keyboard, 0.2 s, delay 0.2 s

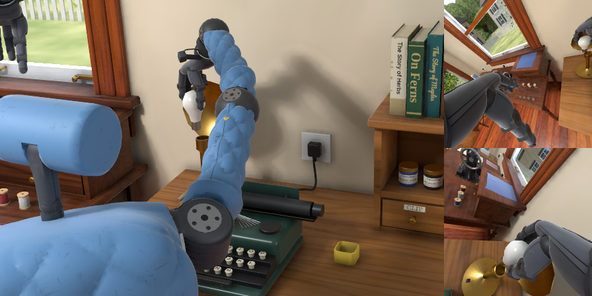R -112 610 1817, 0 100 0, -49 0 87, 52, tips 17 13 124, 27 82 125, 6 82 124, -13 42 57. L -433 376 1449, 0 100 0, 34 0 -94, 96, tips 17 13 122, 29 -106 123, 6 -107 125, -18 -107 121. Camera 911, -2 38 92, 100 6 0

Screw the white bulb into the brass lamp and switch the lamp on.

R> d3 f4 s1 x15
